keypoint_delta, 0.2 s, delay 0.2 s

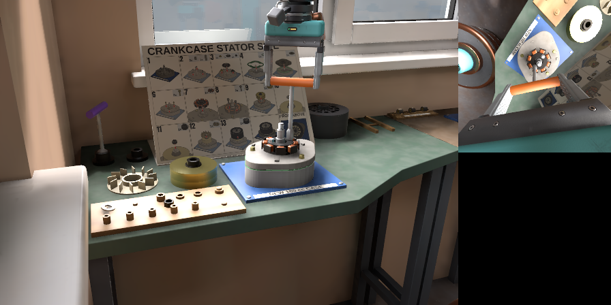R 130 180 871, 0 100 -1, -94 0 33, 89. Base. Camera 396, 0 36 93, 100 1 0

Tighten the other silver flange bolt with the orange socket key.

R500500499422501443578500563 B500500500
